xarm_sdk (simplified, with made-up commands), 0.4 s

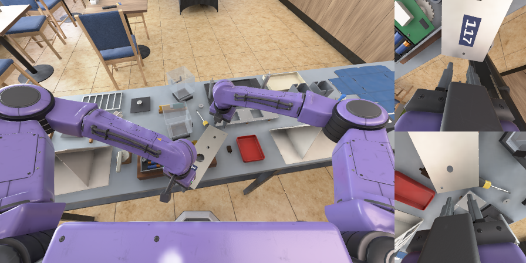R 540 -109 100, 12 -7 -99, 53 85 0, 34. L 262 63 101, -11 7 -99, -52 -85 0, 34. Base. Head 0 57. Camera 120 0 681, 54 0 -84, 0 -100 0
right.set_servo_cartesian([540.0, -109.2, 100.4, -179.9, 7.9, 148.2])
right.set_gripper_position(307)
left.set_servo_cartesian([261.6, 63.1, 100.6, -179.8, 7.8, -31.6])
left.set_gripper_position(307)
base.move(0.0, 0.0, 0.0)
head.move(0.0, 57.3)

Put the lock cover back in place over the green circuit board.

right.set_servo_cartesian([538.6, -109.9, 92.7, -179.9, 7.9, 148.2])
left.set_servo_cartesian([260.3, 62.3, 92.9, -180.1, 8.0, -31.7])
base.move(0.0, -0.1, 0.0)
